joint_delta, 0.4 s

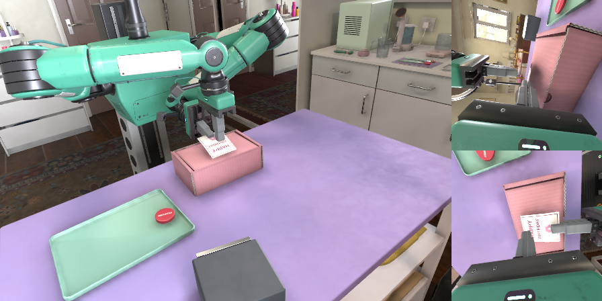R joints 110 26 -100 94 -72 87 -14, 589 -73 930, 1 1 -100, -99 17 -1, 0. L joints 107 4 -118 127 17 -102 35, 522 -59 902, 97 -16 -17, -17 3 -98, 0. Torso joints 460. Base. Camera 1146 -479 1276, -69 52 -49, 64 77 -8

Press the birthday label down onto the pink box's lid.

R477502479518475466510501 L488495489495487497507501 B500500500
